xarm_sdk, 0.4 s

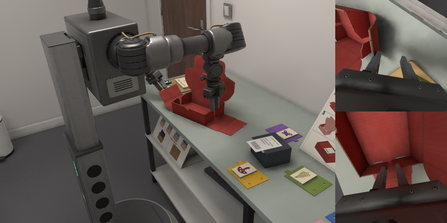R 521 -71 73, 5 2 -100, 96 27 5, 24. L 423 269 65, 38 -44 -81, -8 86 -51, 50. Base. Camera -273 -1158 809, 39 78 -48, 87 -48 -8
right.set_servo_cartesian([521.3, -70.5, 73.2, 177.0, 0.0, 105.9])
right.set_gripper_position(189)
left.set_servo_cartesian([422.7, 268.9, 64.8, -147.9, 17.0, -164.1])
left.set_gripper_position(386)
base.move(0.0, 0.0, 0.0)

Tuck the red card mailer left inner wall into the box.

right.set_servo_cartesian([521.6, -72.2, 64.0, 177.5, 0.0, 105.7])
right.set_gripper_position(199)
left.set_servo_cartesian([444.9, 202.9, 86.4, -135.8, 17.1, -164.2])
